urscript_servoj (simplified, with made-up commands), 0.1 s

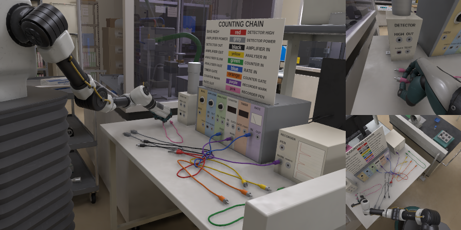R joints 37 -5 46 -39 -44 96, 687 -230 824, 48 23 -85, 43 -90 0, 2, tips 17 34 107, 18 57 108, 7 45 63, -10 42 56, -22 41 51. Torso joints 380. Base. Camera -620 -896 1266, 87 41 -27, 43 -90 3
servoj([0.6402, -0.0846, 0.8004, -0.6784, -0.7703, 1.6729])
rq_move(249)
set_thumb([0.017, 0.034, 0.107])
set_index([0.018, 0.057, 0.108])
set_middle([0.007, 0.045, 0.063])
set_ring([-0.010, 0.042, 0.056])
set_little([-0.022, 0.041, 0.051])
set_torso([0.380])
set_base([0.000, 0.000, 0.0000])

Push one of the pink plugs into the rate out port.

servoj([0.5549, -0.0894, 1.0663, -0.6327, -0.9124, 1.6047])
rq_move(255)
set_thumb([0.018, 0.040, 0.103])
set_index([0.020, 0.051, 0.104])
set_ring([-0.010, 0.043, 0.055])
set_little([-0.022, 0.042, 0.050])
set_base([0.000, 0.000, -0.0001])
